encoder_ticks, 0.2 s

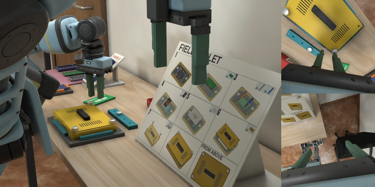R joints 45 132 18 102 138 -103 22, 365 -404 1101, -1 0 -100, 0 -100 1, 110. L joints 118 63 -69 114 92 -104 -101, 476 325 838, 0 0 -100, -47 88 0, 29. Torso joints 250. Base. Camera 21 -1011 1283, 40 87 -31, 90 -43 -3
2558,3553,2254,3207,3619,871,2293,110,3389,2767,1265,3349,3096,865,895,29,250,0,0,2048

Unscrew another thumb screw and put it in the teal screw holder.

2556,3550,2252,3212,3616,877,2295,110,3362,2793,1284,3372,3093,861,603,29,254,0,0,2048
